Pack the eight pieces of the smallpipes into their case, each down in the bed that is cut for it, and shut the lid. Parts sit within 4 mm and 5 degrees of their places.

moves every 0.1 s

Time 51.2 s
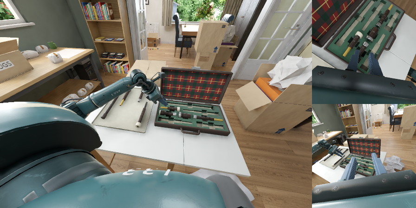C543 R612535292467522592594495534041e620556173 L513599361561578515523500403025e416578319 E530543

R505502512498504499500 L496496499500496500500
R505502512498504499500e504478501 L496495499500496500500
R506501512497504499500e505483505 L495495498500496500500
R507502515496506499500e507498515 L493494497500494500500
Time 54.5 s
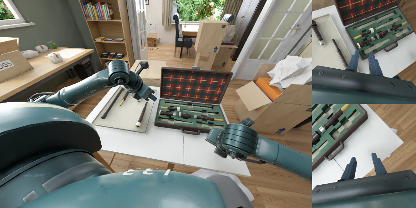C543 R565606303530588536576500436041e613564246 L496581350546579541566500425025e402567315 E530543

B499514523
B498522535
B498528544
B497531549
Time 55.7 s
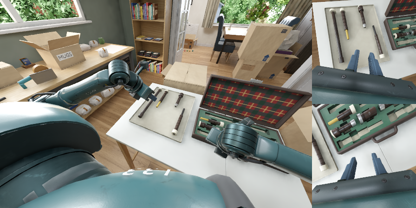C543 R565606303530588536576500436041e613564247 L495581351546579541566501425025e401567316 E530543

B521525542
B525531551
B527533554
B526532553
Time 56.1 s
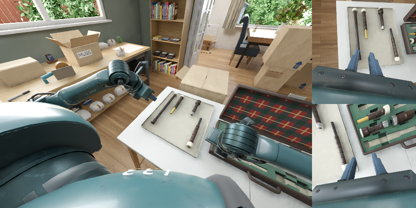C543 R565606303530588536576500436041e612564250 L496581350546579541566500425025e399567315 E530543

B523527547
B518521537
B511513522
B504505508
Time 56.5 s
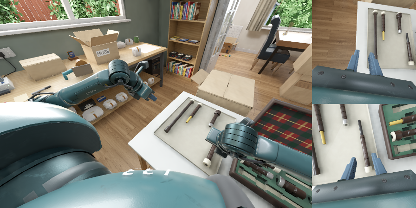C543 R565606303531588536576500435041e614564246 L496582350547579540566500424025e402567314 E530543

hold
hold
hold
hold
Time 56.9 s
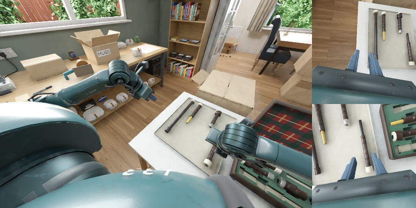C543 R565606303530588536576500436041e613564246 L496582350546579541566500425025e402567315 E530543

hold
hold
E490500
E466500
E434500
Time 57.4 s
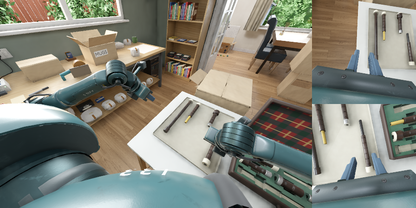C543 R562606306529588537579500439041e613564251 L491582350545579542569500427025e399567311 E528543

E400500
E373500
E357500
E353500
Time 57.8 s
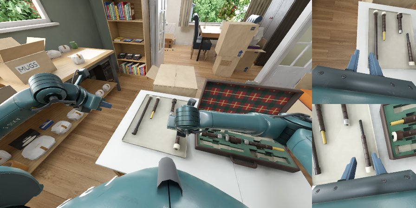C543 R520606326509588546598500482041e590564300 L436581333520579558594500467025e373567255 E500543

E363500
E384500
E416500
E451500
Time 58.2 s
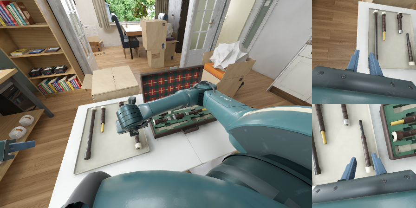C543 R469606323484588544594500534041e542564337 L393581287488579560598500519025e377567188 E470543

hold
hold
hold
hold
hold
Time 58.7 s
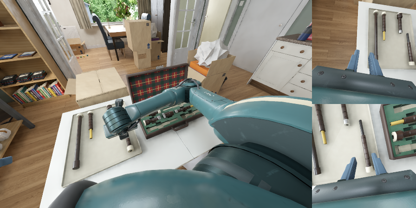C543 R461606321481588543591500542041e534564340 L389582278483579559596500527025e381567178 E465543

hold
R500507501
R500515502
R500524504500501500500
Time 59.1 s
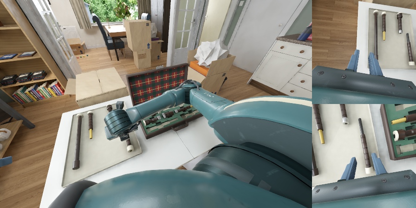C543 R461610321481588543591500541041e534566339 L389581278483579559596500527025e381567178 E465543

R499530506
R499534508500501500500
R498533509
R497529510
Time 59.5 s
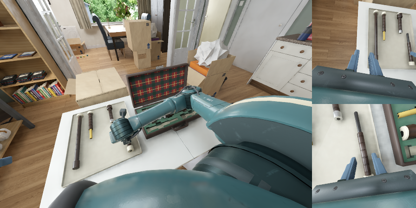C543 R461624325481588543592500540041e536571337 L389581278483579559596500527025e381567178 E465543

R496523509
R496517508
R497512506
R498506503
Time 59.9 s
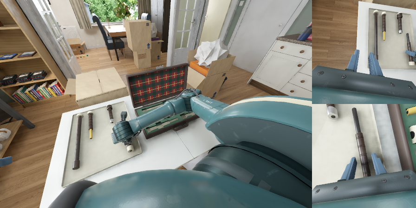C543 R459631328481588543592500540041e537574336 L389581278483579559596500527025e381567178 E465543

R500502501
hold
hold
R500500500500500500472
hold
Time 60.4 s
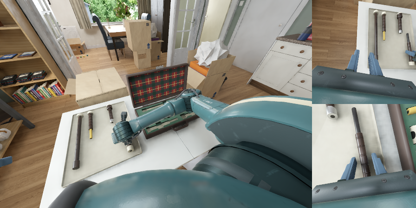C543 R459631328481588543591500540039e537574336 L389581278483579559596500527025e381567178 E465543

hold
hold
hold
hold
R500498500
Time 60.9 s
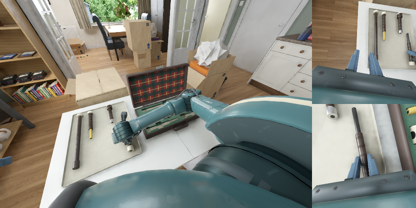C543 R459631328481588543592500540019e537574336 L389582278483579559596500527025e381567178 E465543

R500490500
R500480501
R501467504500498500500e503481509
R504458507500495500500
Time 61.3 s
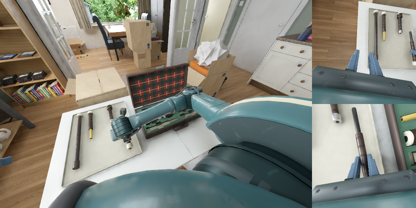C543 R459623329481588543591500541019e538570338 L389582278483579559596500527025e381567178 E465543

R510463514500489500500
R515476520500484500500
R519488524500481501500
R521495523500481501500
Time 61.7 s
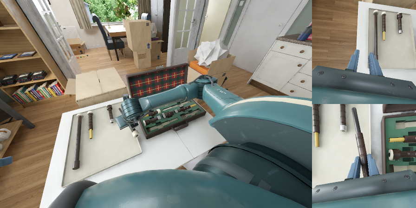C543 R465611336472588538580500560019e551560341 L389582278483579559596500527025e381567178 E465543

R523499522500481501500
R525499521501481501500
R528499522501481501500
R529499521500481500500
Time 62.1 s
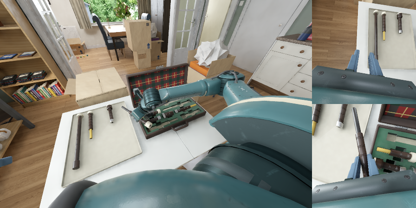C543 R474611345462588530563500578019e572554338 L389582278483579559596500527025e381567178 E465543

R531500521500481500500
R533500521501481500500
R535500522501481501500
R536500522500481501500
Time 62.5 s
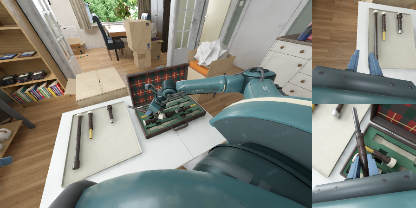C543 R490611355455587518536500593019e587549330 L389582278483579559596500527025e381567178 E465543

R538500523500481500500
R540500523501480500500
R541500524501480500500
R542500525500480500500
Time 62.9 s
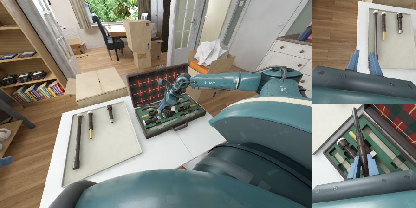C543 R507611365451587504508500600019e596545324 L389582278483579559596500527025e381567178 E465543

R543500526500480500500
R543500527500481501500
R544501529501481501500
R544503531501480500500
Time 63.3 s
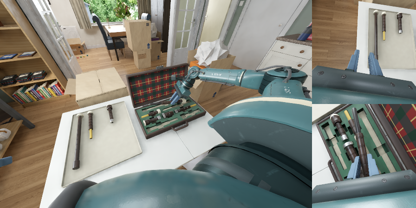C543 R523611375451587491484501599019e596545324 L389582278483579559596500527025e381567178 E465543

R540509529500482499500e482506515
R535515525500485500500e480507515
R524519517501490500500
R512518509501495499500
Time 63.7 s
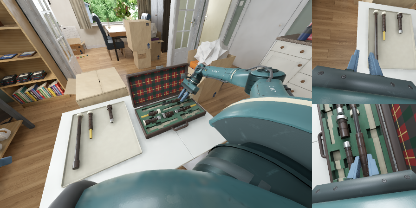C543 R540616387453586479460500591019e589548329 L389581278483579559596500527025e381567178 E465543

R504511504
hold
R500501500
hold
hold
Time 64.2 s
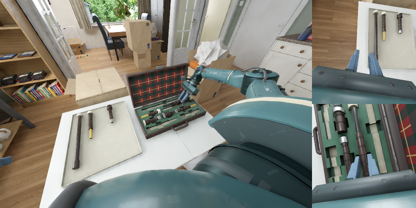C543 R541619387455587479458500591019e587550330 L389581278483579559596500527025e381567178 E465543

hold
R500501500500499500500
R500503499500499501500
R500504498
R501505498
